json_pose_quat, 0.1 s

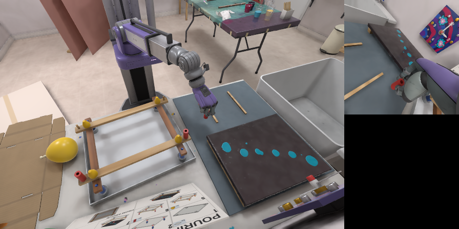R 745 207 95, 0 0 -100, 95 33 0, 11, tips 15 35 121, 23 62 123, 6 60 122, -8 28 68, -16 31 58. Base. Camera 1147 -75 639, -62 19 -76, 32 95 -3
{"arm": {"position": [0.745, 0.207, 0.095], "rotation": [0.001, 0.580, 0.815, 0.001], "gripper": 0.011, "thumb": [0.015, 0.035, 0.121], "index": [0.023, 0.062, 0.123], "middle": [0.006, 0.060, 0.122], "ring": [-0.008, 0.028, 0.068], "little": [-0.016, 0.031, 0.058]}, "base": [0.000, 0.000, 0.000]}

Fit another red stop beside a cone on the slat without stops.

{"arm": {"position": [0.713, 0.171, 0.120], "rotation": [0.001, 0.538, 0.843, 0.000], "gripper": 0.000, "thumb": [0.017, 0.051, 0.114], "index": [0.022, 0.053, 0.121], "middle": [0.006, 0.052, 0.119], "ring": [-0.008, 0.028, 0.065], "little": [-0.017, 0.031, 0.057]}}
